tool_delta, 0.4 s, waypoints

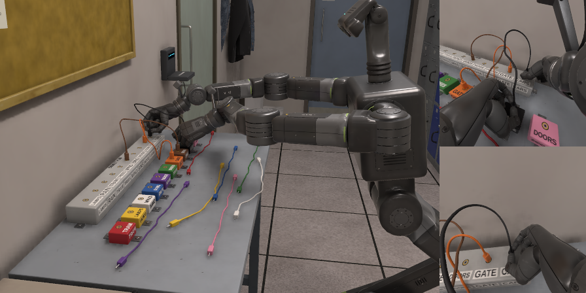R -252 492 1589, -37 73 -57, -86 -4 50, 2, tips 18 34 107, 18 56 109, 6 45 62, -10 43 56, -22 42 51. L -131 513 1574, -37 74 57, 86 3 51, 2, tips 18 -34 107, 19 -57 109, 6 -45 63, -10 -43 56, -22 -42 51. Base. Camera 1376, 0 32 95, 100 -1 0

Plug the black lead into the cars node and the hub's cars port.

R499500502501499500498t499500500i500499500r500500500l501499500 L499498502500500500498t499500500i500501500r500500500l500500500 B500500500
